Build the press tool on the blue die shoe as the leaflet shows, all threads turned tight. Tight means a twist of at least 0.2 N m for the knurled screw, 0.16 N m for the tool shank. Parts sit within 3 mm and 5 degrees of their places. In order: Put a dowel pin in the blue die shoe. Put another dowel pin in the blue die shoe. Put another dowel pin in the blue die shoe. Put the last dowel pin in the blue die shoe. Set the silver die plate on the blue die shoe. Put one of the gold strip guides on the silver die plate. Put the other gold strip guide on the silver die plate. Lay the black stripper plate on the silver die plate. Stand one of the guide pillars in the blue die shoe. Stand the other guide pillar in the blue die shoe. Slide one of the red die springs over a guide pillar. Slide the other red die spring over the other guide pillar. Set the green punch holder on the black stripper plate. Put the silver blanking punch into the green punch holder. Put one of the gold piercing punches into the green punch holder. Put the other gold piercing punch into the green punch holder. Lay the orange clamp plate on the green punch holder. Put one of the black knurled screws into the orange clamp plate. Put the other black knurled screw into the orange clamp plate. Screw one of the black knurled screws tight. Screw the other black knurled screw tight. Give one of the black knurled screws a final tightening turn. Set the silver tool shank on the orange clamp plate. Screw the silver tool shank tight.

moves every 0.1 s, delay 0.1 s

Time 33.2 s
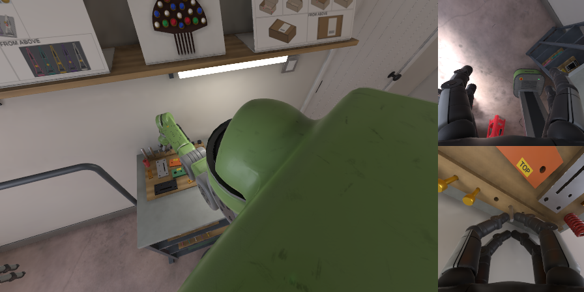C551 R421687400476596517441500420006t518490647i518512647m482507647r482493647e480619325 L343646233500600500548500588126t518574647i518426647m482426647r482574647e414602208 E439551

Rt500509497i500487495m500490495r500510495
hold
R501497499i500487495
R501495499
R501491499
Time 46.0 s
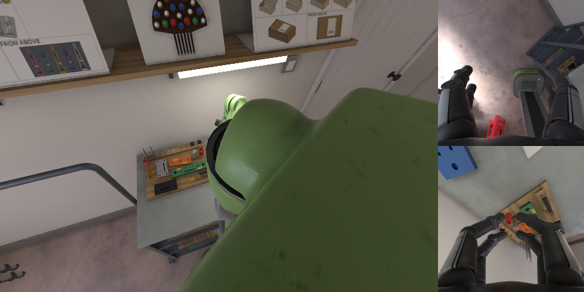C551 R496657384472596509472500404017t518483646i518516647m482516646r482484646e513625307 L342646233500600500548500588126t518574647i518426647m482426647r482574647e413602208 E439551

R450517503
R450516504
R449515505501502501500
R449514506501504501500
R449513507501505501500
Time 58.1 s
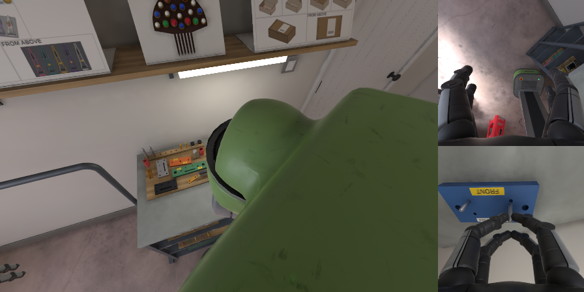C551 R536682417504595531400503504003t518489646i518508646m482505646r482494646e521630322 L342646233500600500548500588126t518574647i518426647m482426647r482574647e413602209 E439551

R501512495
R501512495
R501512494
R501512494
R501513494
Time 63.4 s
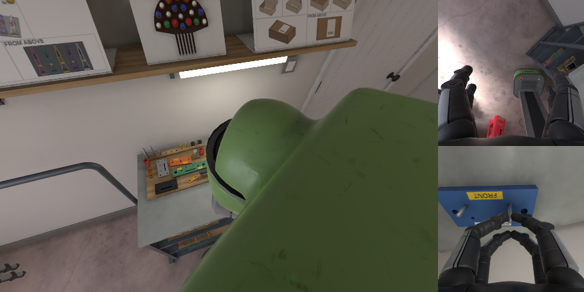C550 R536685417503595530400501504002t518489646i518508646m482505646r482494646e522629324 L343647234500600500548500588126t518574647i518426647m482426647r482574647e414602210 E439551

R502512498
hold
hold
hold
R502508498
R502506498
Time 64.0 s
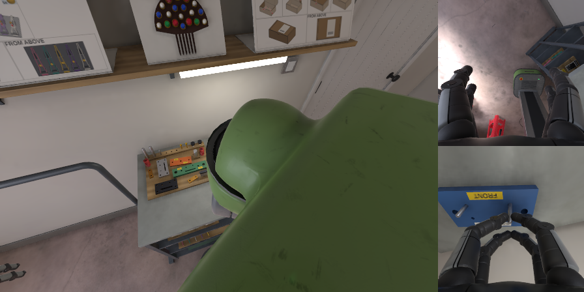C550 R537685417502595530400501504002t518489646i518508646m482505646r482494646e522629324 L343647234500600500548499588126t518574647i518426647m482426647r482574647e414603211 E439551

R503504498
R503504499
hold
Rt500506498i500489495
R502506499
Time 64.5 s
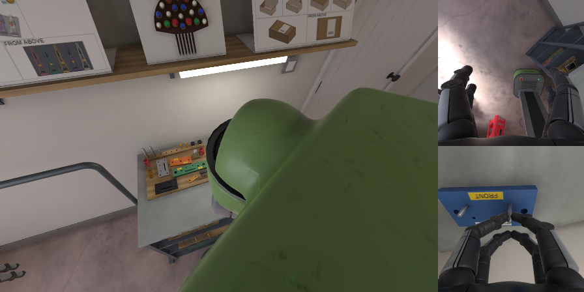C551 R537684416502596529400501504002t518489646i518508646m482505646r482494646e522629324 L343647234500600500548500588126t518574647i518426647m482426647r482574647e414602210 E439551

hold
hold
R503508500500500500500
R503510501
R502512499499500501500
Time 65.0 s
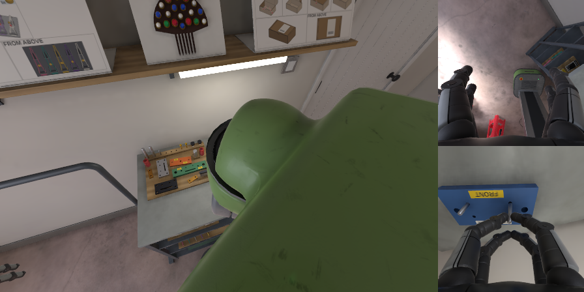C551 R537684417503595530400502504002t518489647i518507646m482505646r482494646e522629323 L343647234500600500548500588126t518574647i518426647m482426647r482574647e414602210 E439551

R502510498499500501500
R502511497
R502513496
R502513496
R502513495
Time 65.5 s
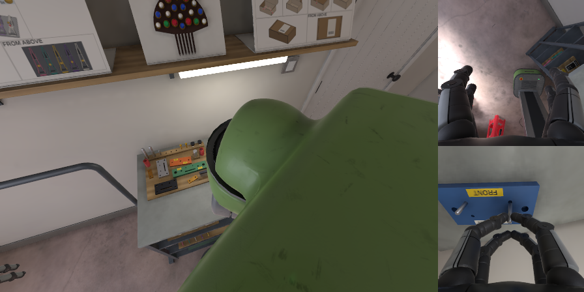C551 R537685417502595531400501504002t518489647i518507646m482505646r482494646e522630322 L343647233500600500548500588126t518574647i518426647m482426647r482574647e414603209 E439551

hold
hold
hold
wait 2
R501510495
R501507495
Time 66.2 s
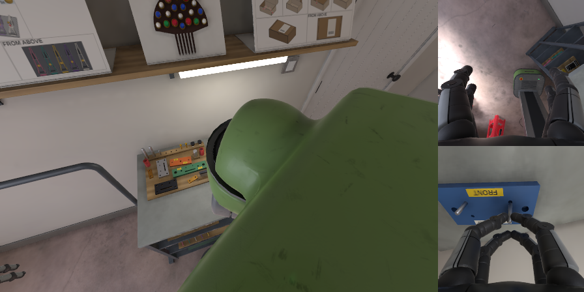C551 R537685417502595532400501504002t518489647i518507646m482505646r482494646e522630322 L343647233500600500548500588126t518574647i518426647m482426647r482574647e414603209 E439551

R502506495
R502506496
R502507496
hold
R502508497
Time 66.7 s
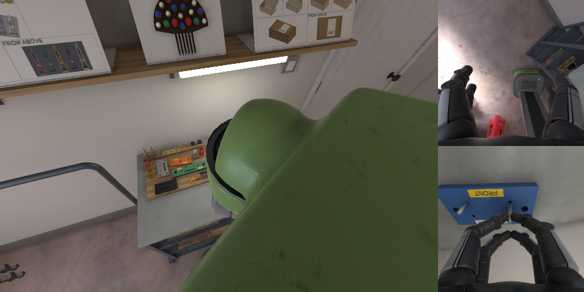C551 R537683417502595531400501504002t518489647i518507646m482505646r482494646e522630322 L343647233500600500548500588126t518574647i518426647m482426647r482574647e414602209 E439551

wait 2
R501510497499500498500
R501512496499500497500
R500514495498500498500
R499514494
R498513493
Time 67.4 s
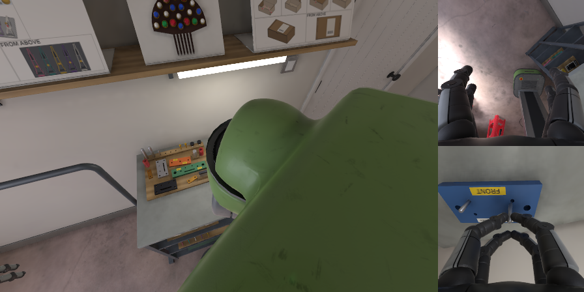C551 R536684417505595532400504504002t518489647i518507646m482505646r482494646e520630321 L342646233500600500548500588126t518574647i518426647m482426647r482574647e413602209 E439551

R498514493
R500515493
R501515493
R501514493
hold
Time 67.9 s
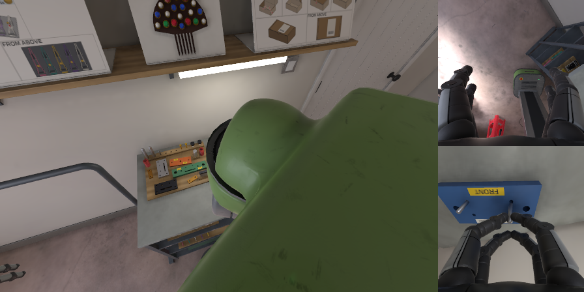C551 R536685417506594532400505504002t518489647i518507646m482505646r482494646e521630322 L342647233500600500548500588126t518574647i518426647m482426647r482574647e413603209 E439551

hold
hold
hold
R500511493
R500508493
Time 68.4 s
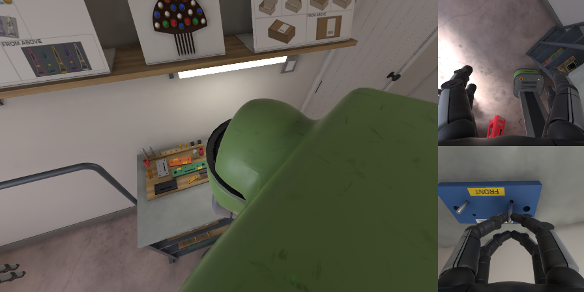C551 R536685417506594532400505504002t518489647i518507646m482505646r482494646e520630322 L342647234500600500548500588126t518574647i518426647m482426647r482574647e413602209 E439551

R500507493
R500507494
hold
hold
hold
hold
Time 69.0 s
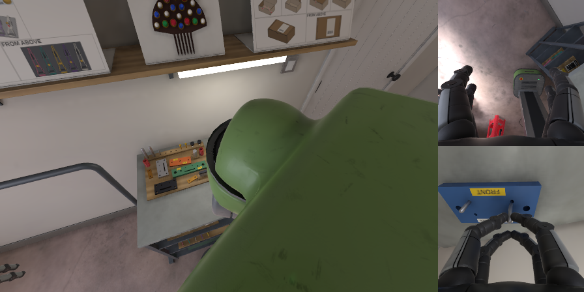C551 R536683417506595532400505504002t518489647i518507646m482505646r482494646e520630322 L342646234500600500548500588126t518574647i518426647m482426647r482574647e413602209 E439551

hold
R500504495
R499498495
R500492497
R500488498
R500486500t500508497i500490496
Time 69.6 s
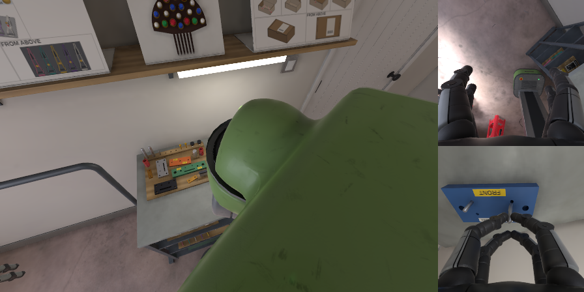C551 R536680415505595530400504504002t518489647i518507646m482505646r482494646e520630321 L342646233500600500548500588126t518574647i518426647m482426647r482574647e412602209 E439551

R500486500
hold
R501496497
hold
hold
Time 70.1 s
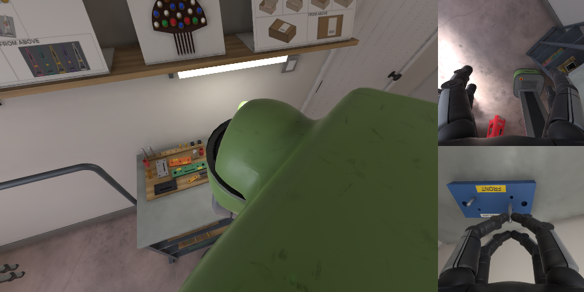C551 R536676414505595530400504504002t518489647i518507646m482505646r482494646e520629320 L342646233500600500548500588126t518574647i518426647m482426647r482574647e413602208 E439551

hold
hold
hold
hold
R500500498
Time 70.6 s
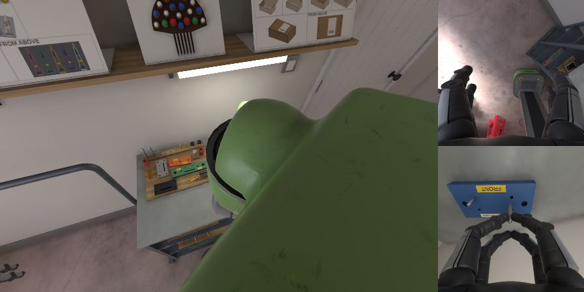C551 R536676415505595530400504504002t518489647i518507646m482505646r482494646e520629320 L342646233500600500548500588126t518574647i518426647m482426647r482574647e413602208 E439551

hold
hold
hold
R501497499500504500500
R501495498500508500500
R501494498500512500500
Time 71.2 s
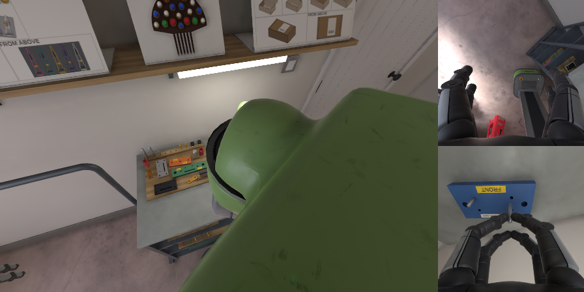C551 R536676414506595530400504506002t518489647i518507646m482505646r482494646e520629321 L342646233500600500548500588126t518574647i518426647m482426647r482574647e413602208 E439551

R501496497500516500500
R501496497500519499500
R501498497500519499500
R501498498500519500500
R501499498500519500500
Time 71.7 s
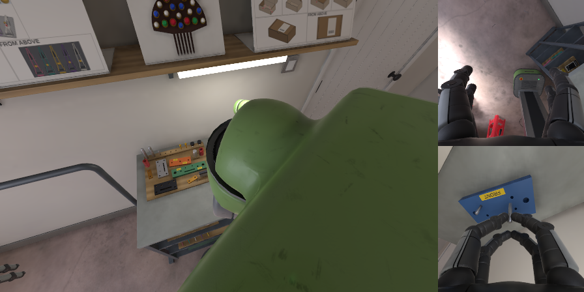C551 R536674414515595527406505535002t518489647i518508646m482505646r482494646e518628322 L342646233500600500548500588126t518574647i518426647m482426647r482574647e413602208 E439551

R501499497500519500500
R501500497500519500500
R501499498500519500500
R501499498500519500500
R501499497500519500500
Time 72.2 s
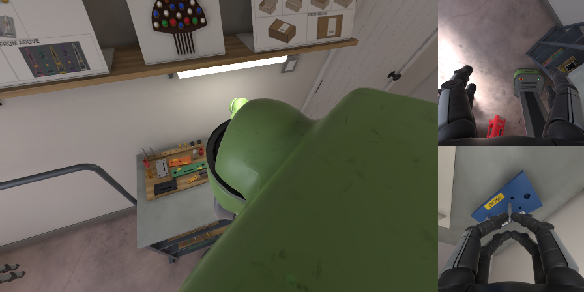C551 R537674413523595520425505566002t518489647i518508646m482505646r482494646e517627324 L342646233500600500548500588126t518574647i518426647m482426647r482574647e413602208 E439551

R502500497499519500500
R502500497499519500500
R501499498500519500500
R501500497500520500500
R502500497500520500500
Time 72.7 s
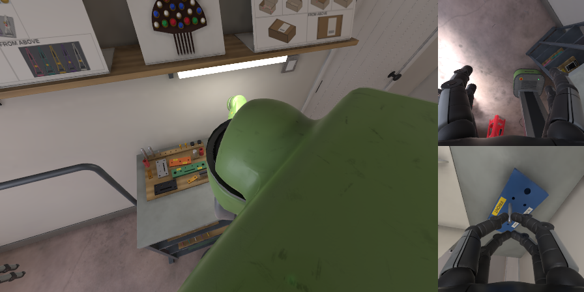C551 R538674412528595511449505586002t518489647i518508646m482505646r482494646e516624329 L342646233500600500548500588126t518574647i518426647m482426647r482574647e413602208 E439551

R501500498500519500500
R501501498500519500500
R502502497500519500500
R502502497500519500500
R502502498500519500500
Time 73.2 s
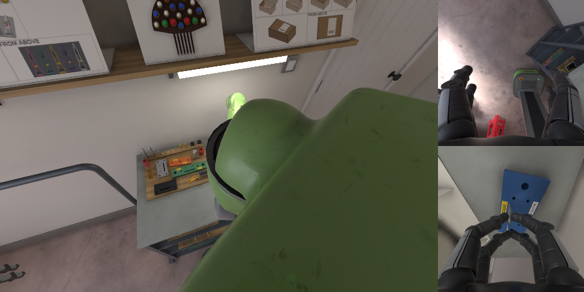C551 R539675411530595498487506599002t518489647i518508646m482505646r482494646e516620335 L342646233500600500548500588126t518574647i518426647m482426647r482574647e413602208 E439551

R502503498500519500500
R502505497500519500500
R502508497500518500500
R501514498500515500500
R501518498501512500500
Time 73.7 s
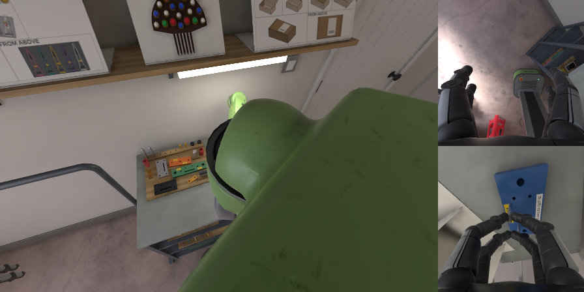C551 R539679410528595487522506597002t518489647i518508646m482505646r482494646e517615340 L342646233500600500548500588126t518574647i518426647m482426647r482574647e413602208 E439551

R501516498501507500500
R501511498
R500505499
R500502498i500493497
Rt500506498i500492497m500490496r500510496
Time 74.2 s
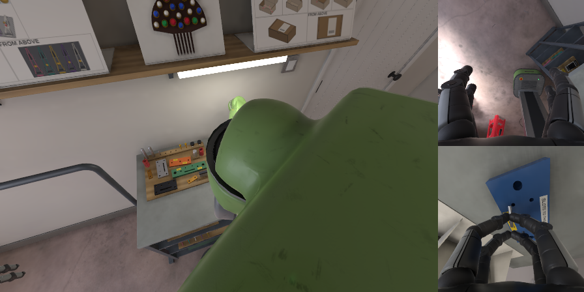C551 R539686409527595484534506594000t518492646i518504645m482505646r482494646e518613343 L342646233500600500548500588126t518574647i518426647m482426647r482574647e413602208 E439551

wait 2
Ri500492496m500489495r500511495
Rt500506497i500491496
Rt500502499i500497499m500495498r500505498
Ri500498499r500504498
Rt500501499m500496498
hold
Rt500502499
hold
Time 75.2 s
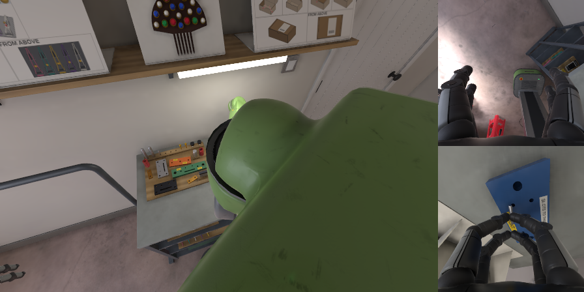C551 R539686409527595485533506594000t518491646i518505646m482506646r482493646e518613343 L342646233500600500548500588126t518574647i518426647m482426647r482574647e413602208 E439551

hold
hold
Rm500496498r500504498
R500498498
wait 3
R501495498e500496501 L501496498e499497501
R501489498e500490501 L501490498e499491501
R500485499e500485501 L500486499e499486501
R500487498e499486501 L500488499e499487501
R500493498 L501494498
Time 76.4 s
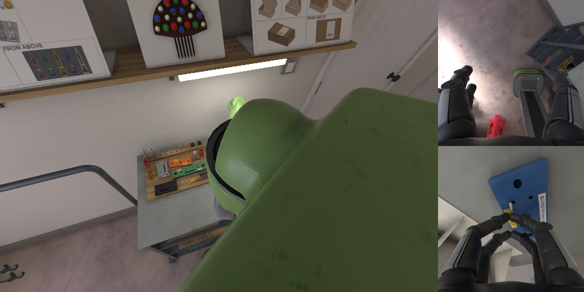C551 R539686409527595485533506594000t518491646i518505646m482506646r482493646e518613343 L342646233500600500548500588126t518574647i518426647m482426647r482574647e413602208 E439551

Rr500503498 L501498498
Rm500497498
Ri500497499r500503499
Rt500503499
B501501500
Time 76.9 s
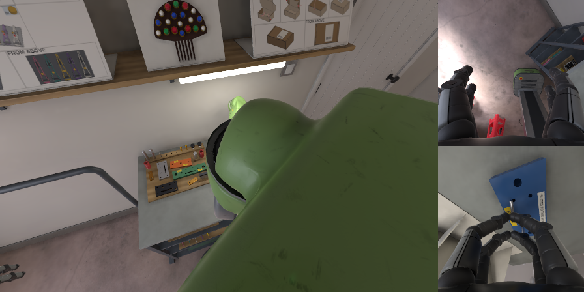C551 R539686409527595485533506594000t518491646i518505646m482506646r482493645e518613343 L342646233500600500548500588126t518574647i518426647m482426647r482574647e413602208 E439551

B505506500
B510513500
B513516500
B509511500
hold
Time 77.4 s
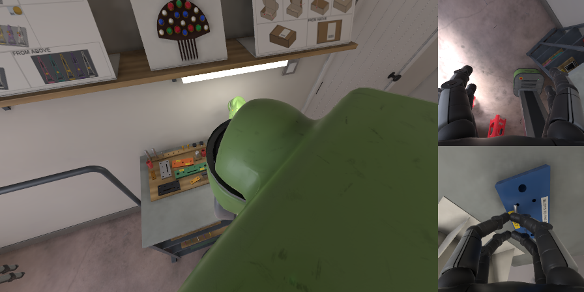C551 R538686409526595485533506594000t518492646i518505646m482506646r482493646e516614342 L341646232500600500548500588126t518574647i518426647m482426647r482574647e411602207 E439551

Rm500496499
hold
hold
hold
hold
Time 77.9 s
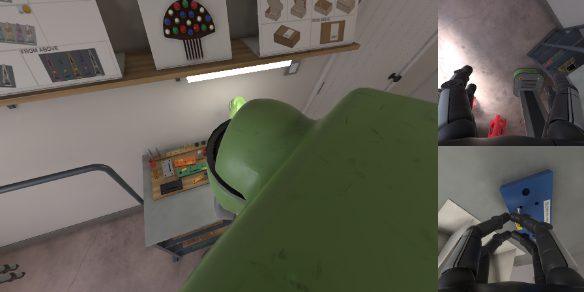C551 R539686409526595485533506594000t518492646i518505646m482506646r482493646e517614342 L342645232499600500548500588126t518574647i518426647m482426647r482574647e412602207 E439551

hold
hold
hold
hold
Rt500496502i500504502m500504502r500497502
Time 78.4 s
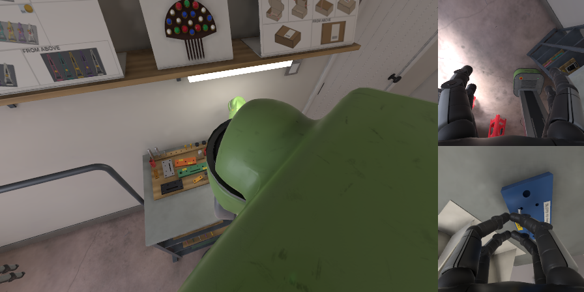C551 R540686410527595485533506594000t518492646i518505646m482506646r482493646e519613343 L343647233500600500548500588126t518574647i518426647m482426647r482574647e414602208 E439551

Rt500480506i500523506m500523506r500478506
Rt500459507i500541507m500550506r500450506 L499500498
R498498498t500448501i500562499m500557501r500443501
Rt500455496i500549496m500542497r500458497
Rt500472494i500533493m500529493r500472493
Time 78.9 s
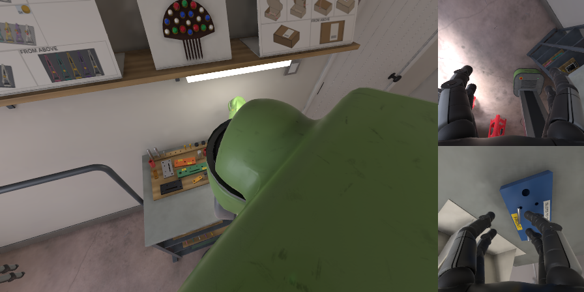C551 R539686409527595485533506594070t518455653i518541653m482546654r482453654e517614343 L342646233500600500548500588126t518574647i518426647m482426647r482574647e413602208 E439551

Rt500486496m500515495r500486495
hold
Rm500503499
R501498498t500504500i500498500m500498500r500502500
R506495498502499502500t500513500i500492500m500492500r500508500
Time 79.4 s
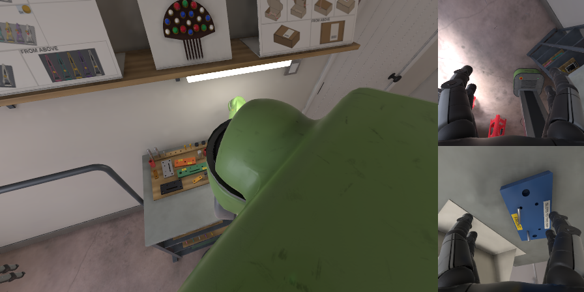C551 R539686409527595485533506594126t518426647i518573647m482574647r482426647e517613343 L342646233500600500548500588126t518574647i518426647m482426647r482574647e413602208 E439551

R513494497503498505500i500488500m500488500r500512500
R525501497505497509500t500509499i500489499m500490499r500511499
R534510497507495513500t500506499i500489499m500490499r500510499
R535518496507495514500t500505500i500489500m500489500r500511500
R531520497507496512500t500505500i500487500m500488500r500512500
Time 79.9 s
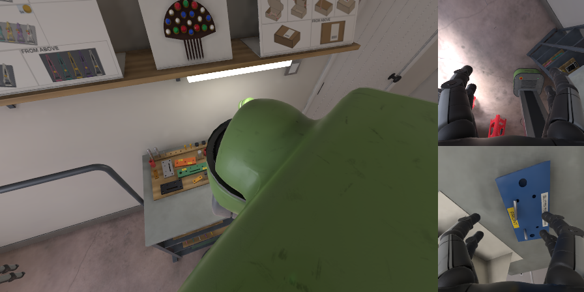C551 R549687409515599492528503596103t518440647i518559646m482561647r482440647e525617338 L342646233500600500548500588126t518574647i518426647m482426647r482574647e413602208 E439551

R520516498505498508500t500505500i500487499m500488500r500513500
R508510499t500506500i500488495m500488498r500512497
R501505499501500501500t500507500i500487489m500488492r500512491
R500502499t500508500i500487486m500487487r500513486
Rt500509497i500489489m500488486r500512487
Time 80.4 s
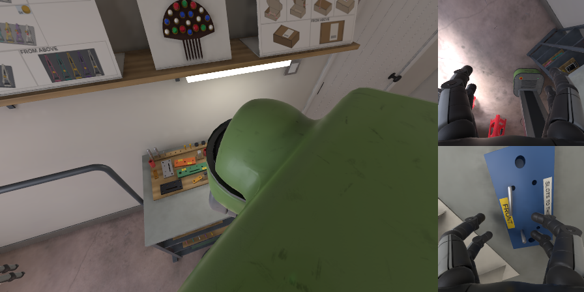C551 R557695409503600499524500597075t518449647i518540642m482542644r482459644e532617337 L342646233500600500548500588126t518574647i518426647m482426647r482574647e412602208 E439551

Rt500509493i500490494m500489491r500511492
Rt500509490i500490498m500490496r500510497
Rt500511487i500489499m500490499r500510499
Rt500511490i500494500m500489500r500506500
Rt500510494i500495500m500494500r500506500
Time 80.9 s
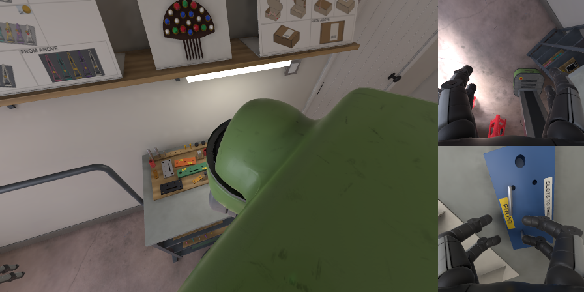C551 R557695409502600499524500597043t518464637i518523631m482525631r482476631e532617337 L342646233500600500548500588126t518574647i518426647m482426647r482574647e413602208 E439551

Rt500507498i500496500m500495500r500505500
Rt500506500i500497500
Rt500506500
Rt500507500
hold
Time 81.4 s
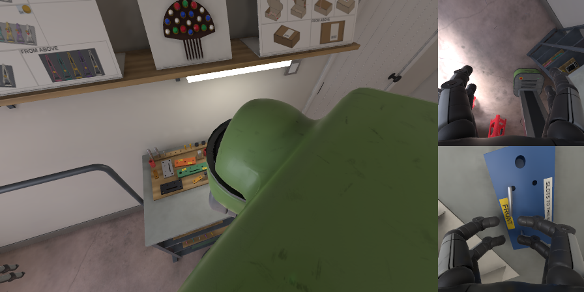C551 R557695409503600499524500597025t518477631i518517631m482517631r482483631e532617337 L342646233500600500548500588126t518574647i518426647m482426647r482574647e413602208 E439551

Rt500501499i500498499m500498499r500502499
Rt500500499i500499500m500500499r500500499
Rt500501500i500501500r500499500
Rt500502500i500501500m500501500r500499500
hold
R500501498t500501500
R499508499500499500500
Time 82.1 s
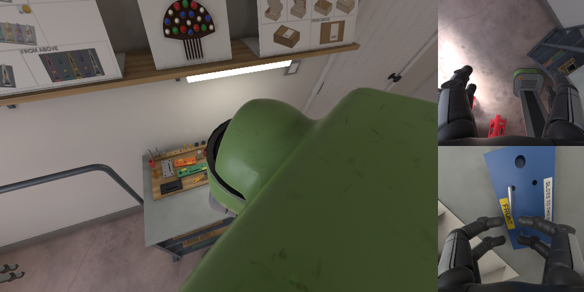C551 R557695409503600499524500597019t518482630i518517631m482517630r482483630e532617337 L342646233500600500548500588126t518574647i518426647m482426647r482574647e413602208 E439551

R499514499
R500514500
R500512499
R500507499
R500504498
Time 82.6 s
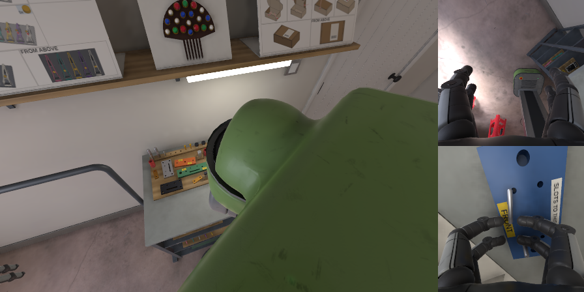C551 R556702409503600499524501597018t518483630i518517630m482517630r482483630e533614340 L342646233500600500548500588126t518574647i518426647m482426647r482574647e413602208 E439551

hold
hold
hold
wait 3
R500500498
R500501498
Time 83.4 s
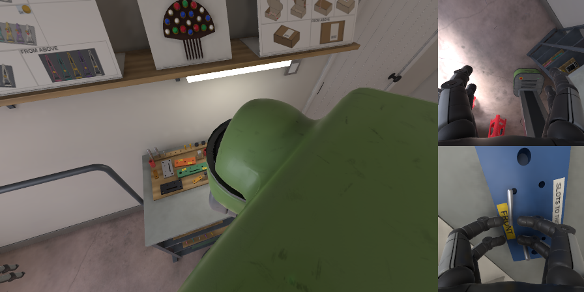C551 R556703409503600499524500597018t518483630i518517630m482517630r482483630e533614340 L342646233500600500548500588126t518574647i518426647m482426647r482574647e413602208 E439551

hold
R501500499
Rt500504500i500496500m500496500r500504500
Rt500505500i500495500
Rm500495500r500505500
